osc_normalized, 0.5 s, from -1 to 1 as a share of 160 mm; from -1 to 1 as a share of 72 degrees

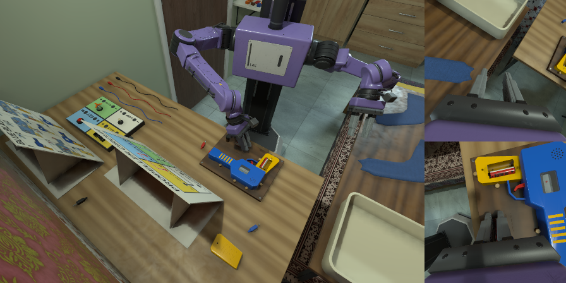R 558 28 34, 12 44 -89, 96 -26 0, 13. L 441 402 135, 61 9 -79, 15 -99 0, 36. Base. Camera 1100 77 707, -59 -21 -78, -35 94 1

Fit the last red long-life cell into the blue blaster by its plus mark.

[0.001, 0.002, 0.142, -0.001, 0.002, 0.000, 0.80, 0.000, 0.000, 0.000, 0.000, 0.000, 0.000, 0.23, 0.000, 0.000, 0.000]
